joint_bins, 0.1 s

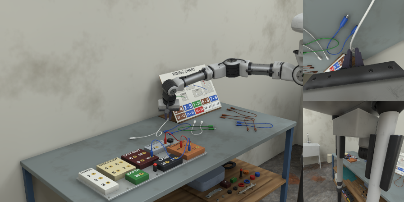R joints -15 91 -105 58 74 -88 -65, 802 385 79, 35 -29 -89, 64 77 0, 10. Torso joints 669. Base. Camera -545 1742 772, 70 -65 -30, -68 -73 -2

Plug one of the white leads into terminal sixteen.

139 127 135 143 138 125 147 0 127 128 128 128
